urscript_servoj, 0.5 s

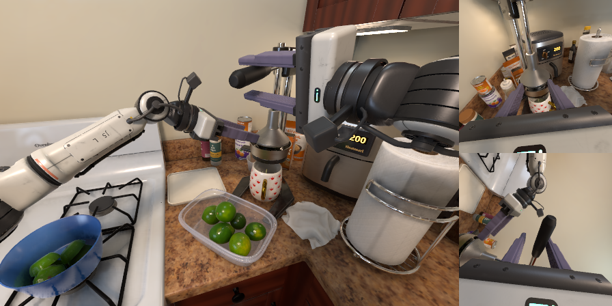R joints 94 49 -66 127 -141 50 -41, 532 -40 1333, 81 58 -2, -12 20 97, 52. L joints 83 24 -65 73 -80 45 -24, 657 -51 1172, 41 -82 -39, -89 -45 0, 64. Torso joints 381. Base. Head 0 29. Camera 158 1 1378, 88 0 -48, 0 -100 0
servoj([1.6449, 0.8623, -1.1487, 2.2134, -2.4612, 0.8661, -0.7138]) # right
rq_move(151) # right
servoj([1.4514, 0.4182, -1.1378, 1.2774, -1.3947, 0.7936, -0.4144]) # left
rq_move(127) # left
set_torso([0.381])
set_base([0.000, 0.000, 0.0000])
set_head([-0.0049, 0.4982])

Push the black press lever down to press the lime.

servoj([1.6729, 0.7752, -1.0561, 2.1752, -2.4062, 1.0022, -0.5211]) # right
rq_move(167) # right
servoj([1.4536, 0.4178, -1.1370, 1.2761, -1.3937, 0.7956, -0.4139]) # left
set_torso([0.380])
set_base([0.000, 0.000, -0.0003])
